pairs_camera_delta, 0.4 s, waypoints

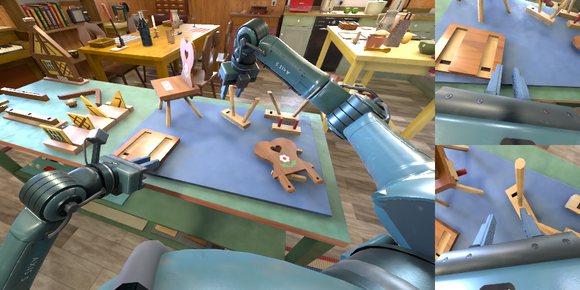R 47 -179 597, -18 41 89, 93 -22 29, 47. L -182 46 457, 34 -16 93, 92 27 -29, 20. Base. Head -20 43. Camera 416, 0 -73 -68

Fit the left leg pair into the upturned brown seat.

R: position x=-6 y=-38 z=+12 rotation rx=+1.6 ry=+24.5 rz=+6.7 | L: position x=+0 y=+0 z=+0 | base forward=+0 left=+0 turn_left=+0.0
